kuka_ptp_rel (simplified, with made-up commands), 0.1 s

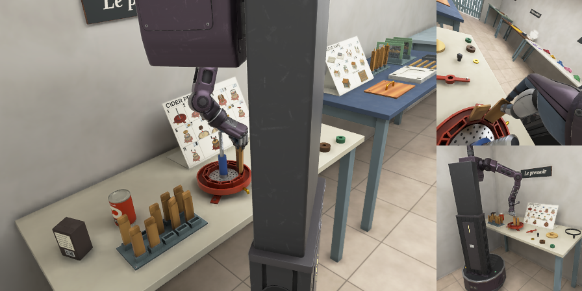R joints 45 63 -123 95 73 -60 -137, 113 -387 150, -3 -18 -98, -100 -8 4, 0, tips 13 33 105, 14 47 106, 6 36 57, -9 34 51, -18 34 46. Torso joints 869. Base. Camera -186 537 670, 33 -82 -47, -94 -34 -8

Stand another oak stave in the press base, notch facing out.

PTP_REL {A1 -0.22, A2 -0.23, A3 0.00, A4 -0.15, A5 -0.07, A6 0.16, A7 0.18}
